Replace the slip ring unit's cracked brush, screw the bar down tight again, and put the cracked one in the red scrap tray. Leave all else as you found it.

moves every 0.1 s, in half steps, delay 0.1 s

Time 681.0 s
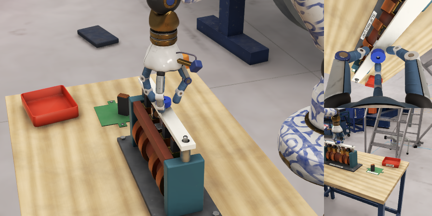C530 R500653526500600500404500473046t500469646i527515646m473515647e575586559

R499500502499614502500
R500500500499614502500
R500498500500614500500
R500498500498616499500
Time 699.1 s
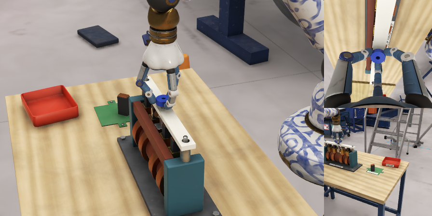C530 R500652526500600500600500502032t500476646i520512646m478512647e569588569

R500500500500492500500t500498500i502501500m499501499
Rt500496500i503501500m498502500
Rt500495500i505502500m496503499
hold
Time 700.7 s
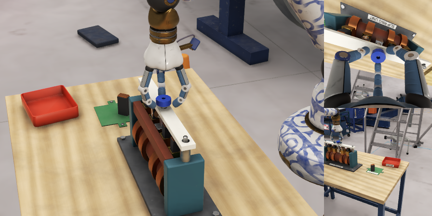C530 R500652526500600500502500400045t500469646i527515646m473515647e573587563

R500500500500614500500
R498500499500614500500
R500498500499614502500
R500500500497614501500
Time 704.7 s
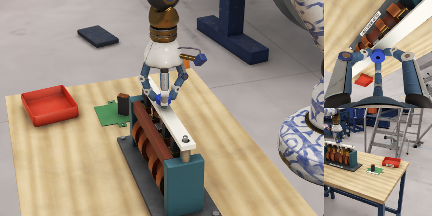C530 R500652526500600500422500437030t500477645i520511645m480512645e574586560

R499496502501386498500
R502496501501386498500
R501496503500386500500
R499498502500386500500t500512495m517488490
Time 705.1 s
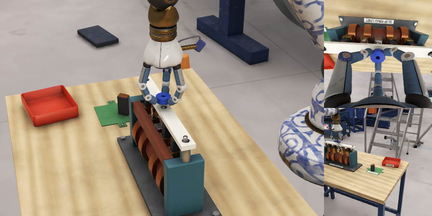C530 R500651526500600500495500400030t500477645i520511645m480512645e573587563

R500498500502384501500
R500498500503386499500
R501496503501386498500
R499498502500386500500
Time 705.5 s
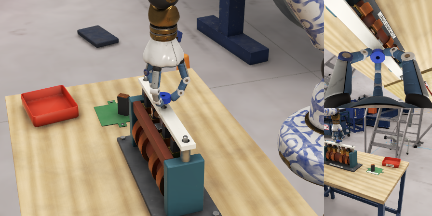C530 R500650526500600500577500437030t500476645i519511645m480511645e571588567

R500498500500384500500
R500498500500388500500
R500500500500424500500
R499500502502468501500
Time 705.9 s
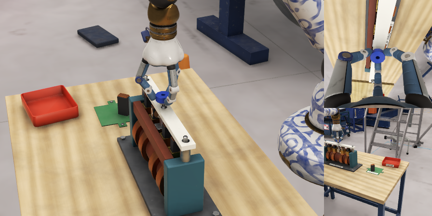C530 R500650526500600499600500504030t500476645i519511645m480511645e569588569

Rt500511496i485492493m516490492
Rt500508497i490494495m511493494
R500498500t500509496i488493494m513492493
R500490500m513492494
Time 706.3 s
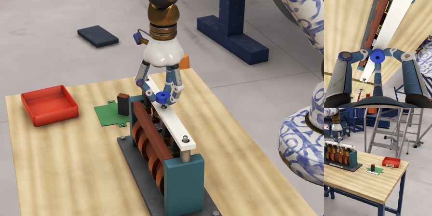C530 R500650526500600500598500519031t500476645i519511645m480511645e569588569

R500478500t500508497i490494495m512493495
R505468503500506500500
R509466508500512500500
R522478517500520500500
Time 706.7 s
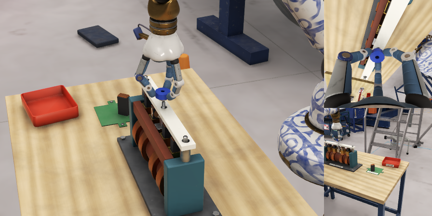C530 R500645527500600500599500516031t500475646i519511645m480512645e571587569

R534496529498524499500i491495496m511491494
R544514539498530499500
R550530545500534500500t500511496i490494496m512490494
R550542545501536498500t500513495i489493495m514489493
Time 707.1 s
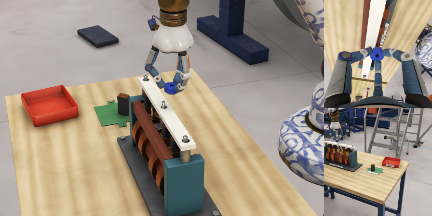C530 R506645532500600499600500500030t500475646i518510644m480512645e578583572

R549548542501538498500t500514494i487492493m516487491
R548552541500538500500t500514494i490494495
R547554539500538500500
R545556538500538500500m514486491
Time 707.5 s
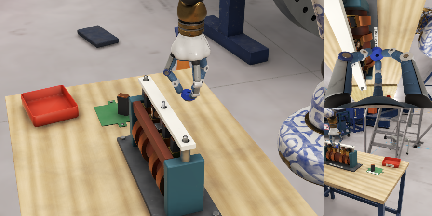C530 R517655541500600500596500473027t500476645i516509644m481512645e590577575

R542558538500536500500
R542560536500536500500t500512495i488493493m515491492
R540562535500538500500
R535564532500538500500
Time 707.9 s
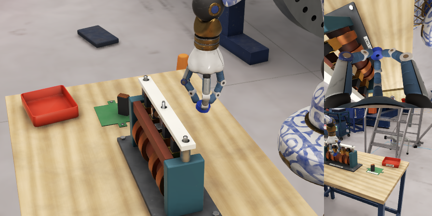C530 R527669550499600500583500445025t500479644i516510644m481510645e599574575

R533566531500538500500
R532570528500536500500
R530572524500536500500
R523570520500536500500
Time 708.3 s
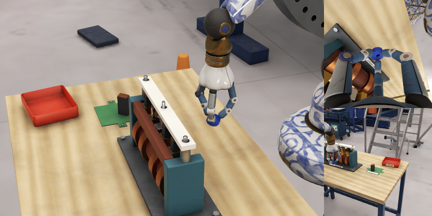C530 R534682556499600500567500426025t500479644i516510644m481510645e599574576

R519566515500532500500
R513558510500526500500
R506548506500520500500
R501538503500512500500
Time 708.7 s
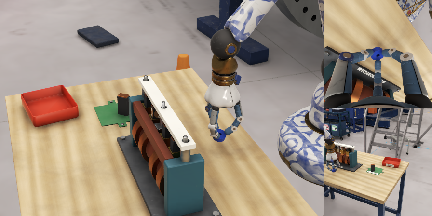C530 R538696559500600500548500412025t500479644i516510644m481510645e593576576

R500530500t500509496i489493493m515492492
R502518501t500505498i493496496m510495495
R502514501t500507497i491495495m512494494
R502514501501500498500t500509496i489494495m514493493
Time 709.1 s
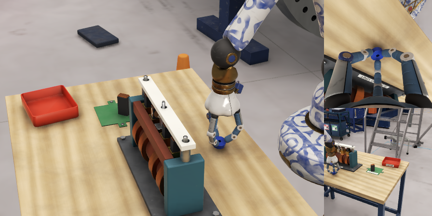C530 R538701559499600500543500410026t500478644i516509643m481510645e589577577

Rt500511495i487493494m516492492
hold
R502510501
R500506500t500511496
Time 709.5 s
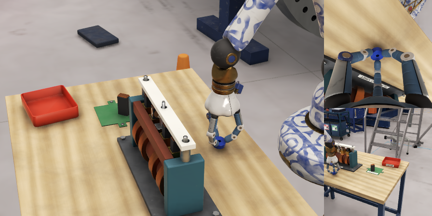C530 R538701559499600500543500410026t500478644i516509643m481510644e589577577

R500502500t500508498i492495497m512494495
R502498501t500498501i502501501m501500500
R503496499t500491502i510506503m492505502
R501494498t500489502i513507503m490506502
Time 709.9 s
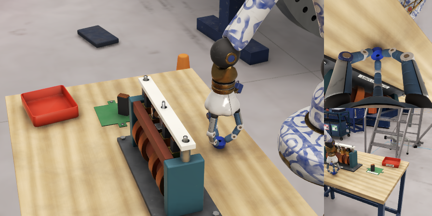C530 R538701560500600500543500410027t500476645i517510644m481511645e590577577

R500490500m490506502
R500490500i505503501m495503501
R500488500t500499500
R500484500
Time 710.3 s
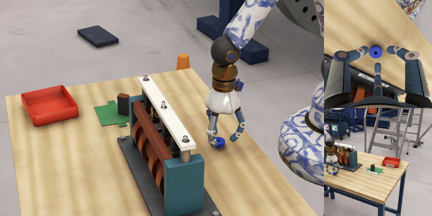C530 R538699559500600500543500410050t500467647i529516647m471516647e591577576

R500482500
R500484500
R500490500
hold
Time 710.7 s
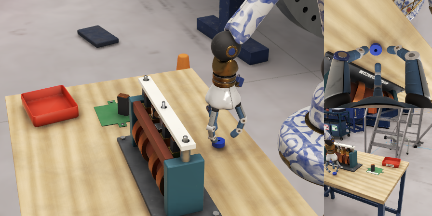C530 R538696559500600500543500410050t500467647i529516647m471516647e594576576

R500498500
hold
Rt500499500i501501500m499501500
R500490500500502500500t500493500i506504500m494504500
R500478500500504500500t500488500i511506500m490506500
R497466498500512500500
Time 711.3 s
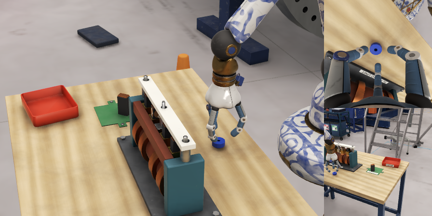C530 R538695559500600500543500410054t500465647i530518647m469518647e595575576

R495462497500520500500
R489456491500526500500
R485450487500532500500
R478448483500536500500
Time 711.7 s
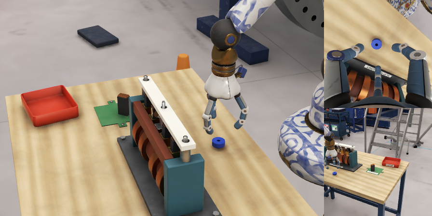C530 R537687559500600500531500405074t500455647i539522647m461522647e599574576

R475448479498538499500
R474448478498538499500
R472450477500538500500
R470452476500538500500
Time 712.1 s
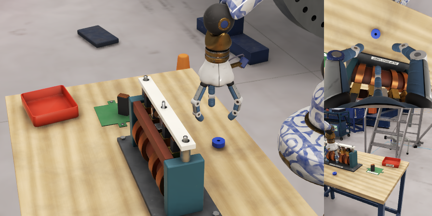C530 R532676554500600500504500400074t500455647i539522647m461522647e601574575

R470454476500536500500
R468452475499538502500
R468454472499538502500
R466456471500538500500
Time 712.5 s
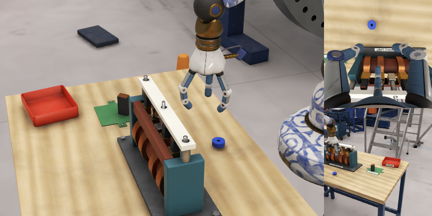C530 R525664548500600500473500404074t500455647i539522647m461522647e597575574

R465458473498538499500
R466458471497538501500
R466458471499538502500
R464460470500538500500
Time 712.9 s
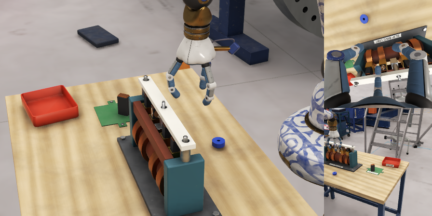C530 R517655542500600500447500415074t500455647i539522647m461522647e591577572

R461462468500538500500
R459464467500536500500
R460468465499536502500
R457474466499538502500
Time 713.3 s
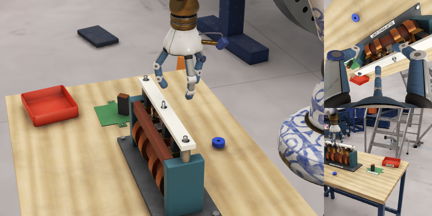C530 R510648536500600500428501430074t500455647i539522647m461522647e584580569

R456478465499538502500
R460494465500534500500
R464510470500532500500
R474524481499528502500
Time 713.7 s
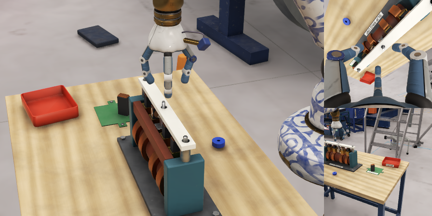C530 R501644529500600500412501452074t500455647i539522647m461522647e575585564

R485532489499524502500
R496534495499516502500
R499534497500510500500
R500534500
